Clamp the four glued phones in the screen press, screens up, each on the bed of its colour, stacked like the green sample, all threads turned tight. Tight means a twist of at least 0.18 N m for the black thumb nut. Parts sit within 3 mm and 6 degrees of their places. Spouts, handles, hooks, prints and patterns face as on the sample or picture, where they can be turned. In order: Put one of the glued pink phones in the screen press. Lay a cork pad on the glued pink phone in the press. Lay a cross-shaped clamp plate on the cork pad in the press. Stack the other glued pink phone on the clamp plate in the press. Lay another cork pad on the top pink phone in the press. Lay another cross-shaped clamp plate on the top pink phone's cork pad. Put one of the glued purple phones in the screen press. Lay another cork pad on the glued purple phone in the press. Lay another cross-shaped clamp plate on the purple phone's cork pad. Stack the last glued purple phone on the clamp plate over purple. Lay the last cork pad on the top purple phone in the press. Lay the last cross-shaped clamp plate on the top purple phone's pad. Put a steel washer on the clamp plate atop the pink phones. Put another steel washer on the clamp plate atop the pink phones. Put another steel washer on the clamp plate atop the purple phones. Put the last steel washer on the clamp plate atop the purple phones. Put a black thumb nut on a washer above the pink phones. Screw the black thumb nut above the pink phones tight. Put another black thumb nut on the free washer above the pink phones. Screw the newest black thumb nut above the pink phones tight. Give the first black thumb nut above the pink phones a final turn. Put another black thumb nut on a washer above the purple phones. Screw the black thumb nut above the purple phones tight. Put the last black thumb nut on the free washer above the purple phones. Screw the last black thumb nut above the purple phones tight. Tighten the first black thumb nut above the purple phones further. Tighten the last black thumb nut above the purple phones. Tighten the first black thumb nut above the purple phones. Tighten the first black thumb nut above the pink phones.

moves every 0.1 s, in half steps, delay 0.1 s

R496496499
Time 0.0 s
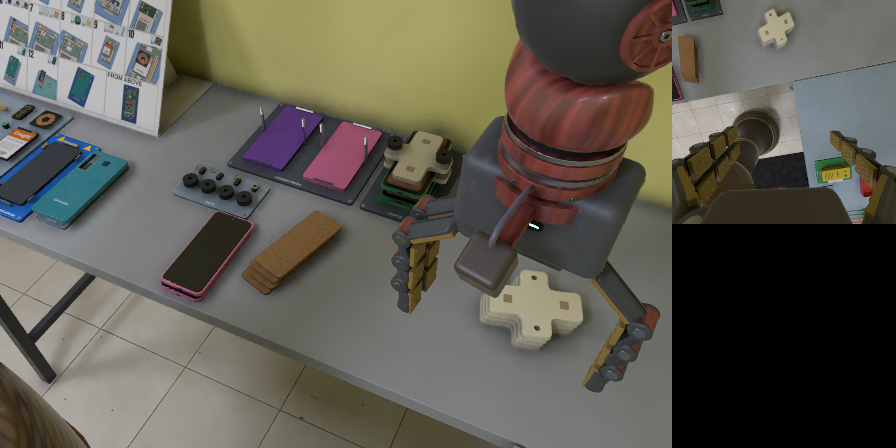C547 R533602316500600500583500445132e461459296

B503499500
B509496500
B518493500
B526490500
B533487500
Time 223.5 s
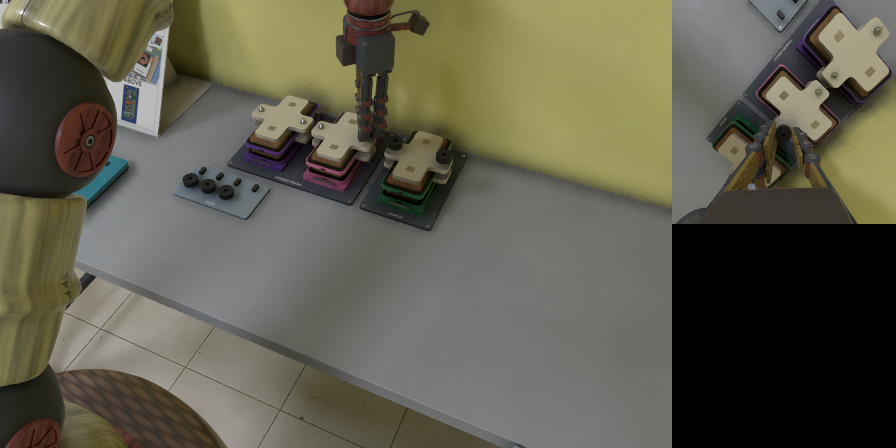C547 R512661459500600501467499594025e472538377

hold
hold
R499506496
R497506495
hold
R499504494
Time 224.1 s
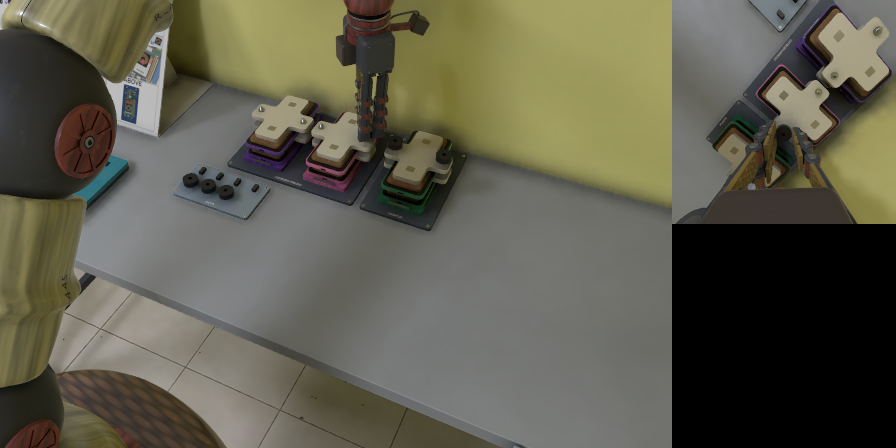C547 R512661459500600501467499594025e472538377

hold
R501504494
R503504496
hold
R502504498
R500504498
R498504498
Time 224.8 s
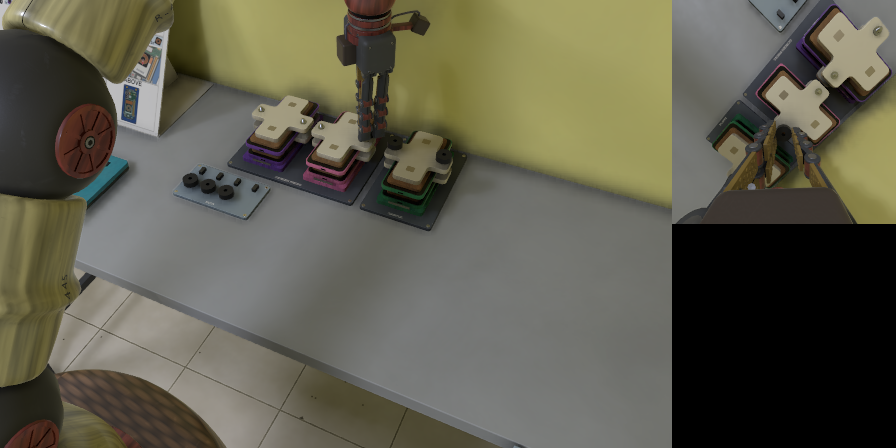C547 R513661459500600501467499594025e473539378

R496504497
hold
R499504496
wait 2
R499498496
R499494496
R497492495
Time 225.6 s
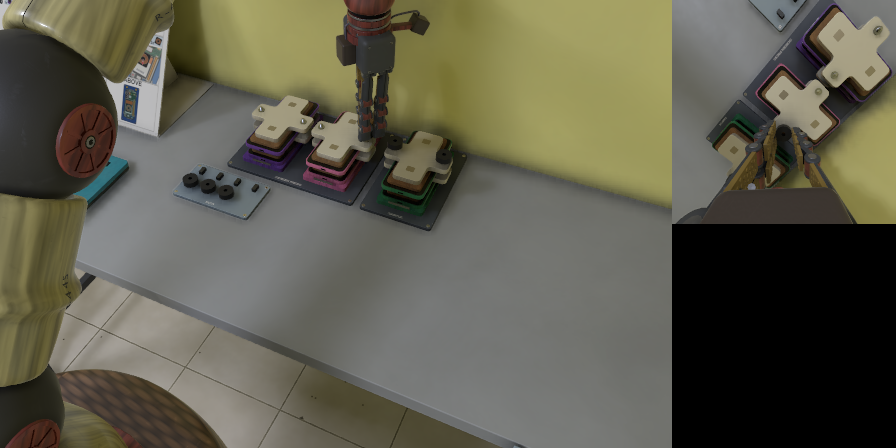C547 R513661459500600501467499594025e472538378

hold
hold
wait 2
R500496498
R498496498
R498498498
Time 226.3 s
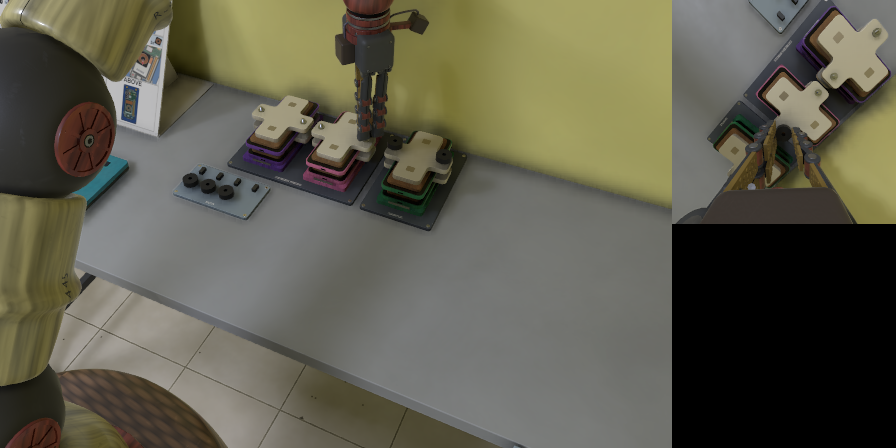C547 R512660459500600501467499594025e472538377

R498502498
R500506498
R500506498
hold
hold
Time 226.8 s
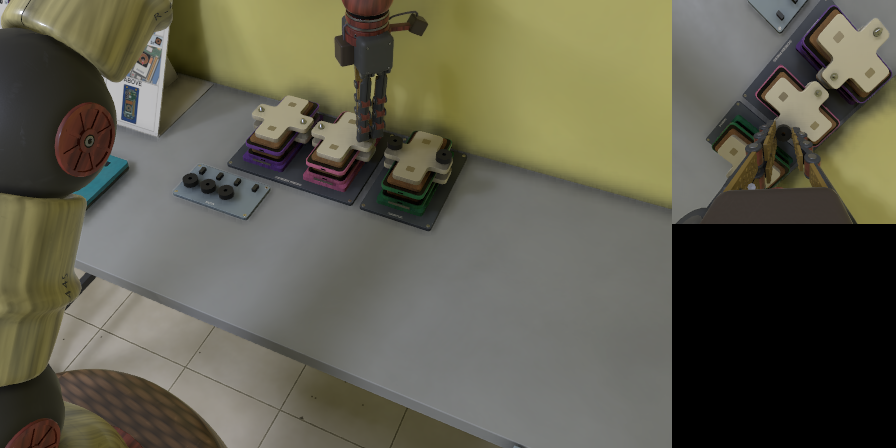C547 R512662459500600501467499594025e472538378

hold
R500498498500544500500
R500498498500588500500
R501498496500612500500
R501498496502606500506
